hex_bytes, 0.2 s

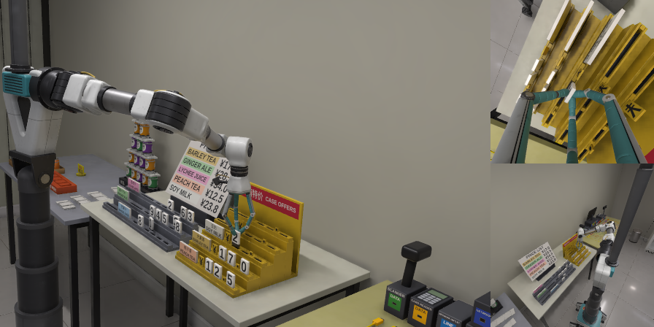R 10 632 1594, 3 100 2, 76 -3 64, 3, tips 0 -13 199, 4 3 199, -5 3 197. Base. Camera 774, 1 24 97, 100 -6 0

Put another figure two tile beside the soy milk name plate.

7FE7F7853800800800FFF800800800800800800800800800800800800
